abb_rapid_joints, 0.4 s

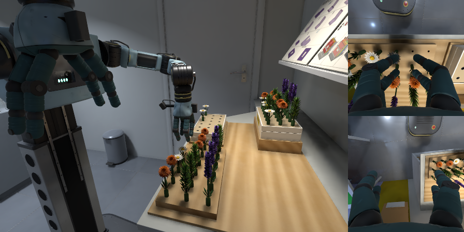R joints 138 55 -124 107 -64 90 135, 439 -252 346, 0 0 -100, 0 100 0, 112, tips 19 -66 131, 19 66 131, -19 66 131, -19 -66 131. L joints 72 43 -84 106 76 -88 -23, 448 150 129, 0 1 -100, -9 100 1, 28, tips 19 22 131, 19 -22 131, -19 -22 131, -19 22 131. Torso joints 728. Base. Camera 685 -422 413, -41 85 -32, 91 42 -6
T_ROB_R: MoveAbsJ [137.8,54.8,-123.9,107.5,-63.6,89.6,134.6], vmax, fine, tool0;
T_ROB_R: g_MoveTo 111.7;
T_ROB_R: Set_thumb [18.6,-65.9,131.1];
T_ROB_R: Set_index [18.6,65.7,131.2];
T_ROB_R: Set_middle [-18.6,65.7,131.2];
T_ROB_R: Set_ring [-18.6,-65.7,131.2];
T_ROB_L: MoveAbsJ [72.1,43.4,-84.1,105.8,75.5,-87.6,-22.7], vmax, fine, tool0;
T_ROB_L: g_MoveTo 27.5;
T_ROB_L: Set_thumb [19.0,21.9,131.3];
T_ROB_L: Set_index [18.6,-21.8,131.0];
T_ROB_L: Set_middle [-18.6,-22.0,131.4];
T_ROB_L: Set_ring [-18.6,21.7,130.8];
Set_torso [728.2];
Set_base [0.0,0.0,0.0];

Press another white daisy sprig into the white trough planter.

T_ROB_R: MoveAbsJ [137.8,54.8,-123.9,107.5,-63.6,89.6,134.7], vmax, fine, tool0;
T_ROB_R: Set_thumb [18.6,-65.8,131.2];
T_ROB_L: MoveAbsJ [71.2,37.3,-84.7,102.7,73.8,-87.2,-19.8], vmax, fine, tool0;
T_ROB_L: Set_thumb [19.1,21.9,131.3];
T_ROB_L: Set_index [18.6,-21.6,130.9];
T_ROB_L: Set_middle [-18.6,-21.9,131.5];
T_ROB_L: Set_ring [-18.6,21.2,130.7];
Set_base [0.0,-0.1,0.0];
